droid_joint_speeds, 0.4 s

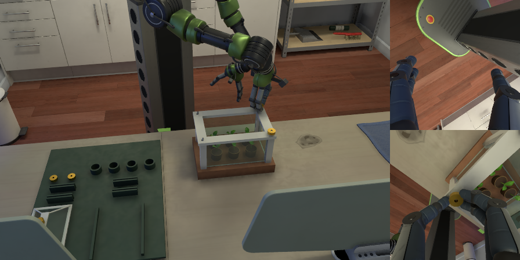R joints -27 19 65 39 -83 90, 495 61 927, 0 -2 -100, 39 -92 2, 16, tips 0 -17 144, 12 16 145, -12 16 146. L joints 34 -10 45 0 -95 0, 78 218 704, -28 -20 -94, -77 -53 34, 126, tips 0 75 145, 12 -74 147, -12 -74 147. Torso joints 825. Base. Camera 1252 -646 1640, -67 39 -63, 52 85 -3

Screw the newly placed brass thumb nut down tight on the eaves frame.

[-0.17, -0.32, 0.42, -0.78, 1.06, 2.04, 1.00, 0.000, 0.000, 0.000, 0.000, 0.000, 0.000, 0.000, 0.000, 0.000, 0.00, 0.00, 0.00, 0.00, 0.00, 0.00, 0.00, 0.000, 0.000, 0.000, 0.000, 0.000, 0.000, 0.000, 0.000, 0.000, 0.000, 0.000, 0.000, 0.000]
